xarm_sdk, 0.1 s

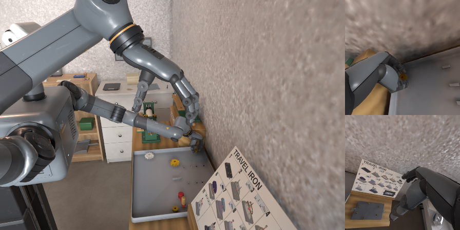R 413 -331 590, 0 0 -100, 91 -42 0, 96, tips 17 -13 122, 29 106 123, 6 107 125, -18 107 121. L 715 260 34, 0 0 -100, -94 -33 0, 18, tips 16 -30 123, 25 -64 125, 6 -65 125, -13 -40 59. Base. Camera 340 -730 775, 20 88 -44, 97 -22 1
right.set_servo_cartesian([412.9, -331.0, 589.5, -179.7, -0.1, 65.0])
right.set_gripper_position(850)
right.move_thumb(16.8, -12.7, 121.9)
right.move_index(29.1, 106.0, 123.5)
right.move_middle(5.6, 107.0, 124.6)
right.move_ring(-18.0, 106.8, 121.1)
left.set_servo_cartesian([715.0, 260.0, 34.3, 179.9, 0.0, -70.7])
left.set_gripper_position(159)
left.move_thumb(16.1, -29.6, 123.2)
left.move_index(25.0, -63.6, 124.6)
left.move_middle(5.6, -64.6, 124.5)
left.move_ring(-13.3, -40.1, 58.8)
base.move(0.0, 0.0, 0.0)

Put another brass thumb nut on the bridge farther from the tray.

right.set_servo_cartesian([412.4, -330.9, 589.7, -179.8, -0.1, 65.0])
left.set_servo_cartesian([715.0, 260.8, 78.8, 179.9, 0.0, -70.7])
left.set_gripper_position(26)
left.move_thumb(17.3, -37.7, 121.2)
left.move_index(25.0, -59.1, 123.5)
left.move_middle(5.6, -60.2, 123.1)
left.move_ring(-13.2, -40.6, 58.2)
